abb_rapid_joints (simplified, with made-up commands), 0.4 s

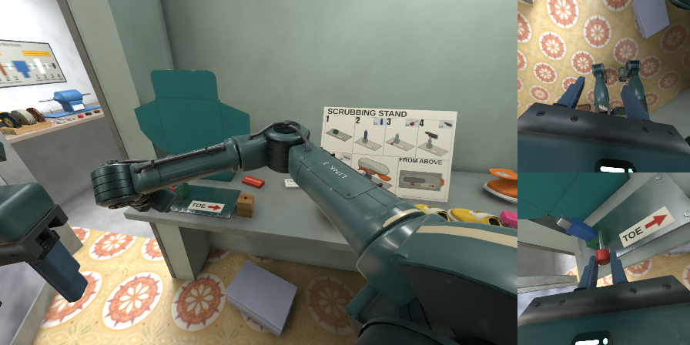R joints 97 15 -98 92 48 -97 139, 583 -81 95, 67 -36 -65, -72 -54 -44, 22. L joints 122 33 -88 117 -58 94 -113, 319 85 198, 1 0 -100, -32 -95 0, 66. Torso joints 254. Base. Head -35 31. Camera 103 -52 406, 70 -49 -51, -57 -82 0
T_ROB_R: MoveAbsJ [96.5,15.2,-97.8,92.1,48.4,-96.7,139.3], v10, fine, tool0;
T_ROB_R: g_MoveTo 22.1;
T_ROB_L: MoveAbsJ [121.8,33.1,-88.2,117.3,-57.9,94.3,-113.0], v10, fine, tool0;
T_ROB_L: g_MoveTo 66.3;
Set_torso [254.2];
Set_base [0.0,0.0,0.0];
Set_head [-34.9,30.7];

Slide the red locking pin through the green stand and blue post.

T_ROB_R: MoveAbsJ [93.9,8.3,-106.2,88.0,38.5,-97.0,141.7], v100, fine, tool0;
T_ROB_R: g_MoveTo 8.8;
T_ROB_L: MoveAbsJ [121.7,33.1,-88.3,117.4,-57.9,94.2,-112.9], v10, fine, tool0;
